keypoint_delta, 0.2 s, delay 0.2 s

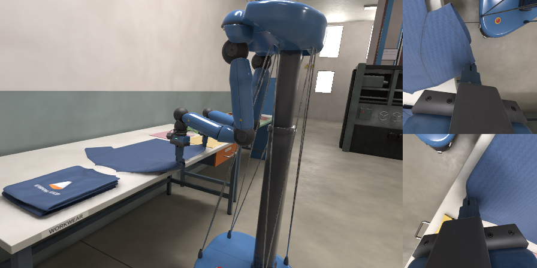R 49 424 1681, -5 100 2, -96 -4 -29, 3. L -87 384 1201, 0 100 0, 76 0 -65, 2. Base. Camera 1266, 1 20 98, 100 -7 0

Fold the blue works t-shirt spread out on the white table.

R547499476493501499501500501 L543496477504500497497500503 B500500500
